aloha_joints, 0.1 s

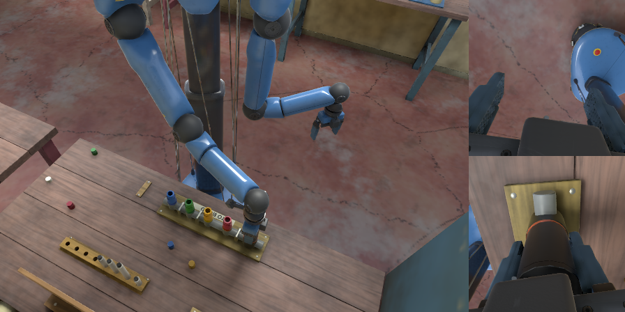R joints -40 39 47 0 -86 -27, 518 148 94, 0 0 -100, 92 -39 0, 51. L joints 85 -9 122 0 -113 -70, 105 500 142, 0 0 -100, 26 -97 0, 94. Torso joints 835. Base. Camera 981 23 1135, -61 7 -79, 7 100 3
[1.484, -0.162, 2.136, 0.003, -1.971, -1.219, 1.00, -0.691, 0.676, 0.819, 0.004, -1.494, -0.474, 0.54, 0.835, 0.000, 0.000, 0.000]

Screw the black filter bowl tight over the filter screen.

[1.483, -0.162, 2.136, 0.002, -1.971, -1.218, 1.00, -0.691, 0.678, 0.812, 0.004, -1.491, -0.475, 0.12, 0.835, 0.000, 0.000, 0.000]
